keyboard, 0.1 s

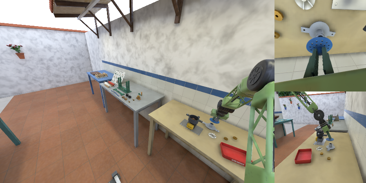R 753 634 682, 24 90 35, -83 0 55, 13. Base. Camera 740, 0 43 90, 100 0 0

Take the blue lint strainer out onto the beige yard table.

> d20 f11 s2 e1 x3
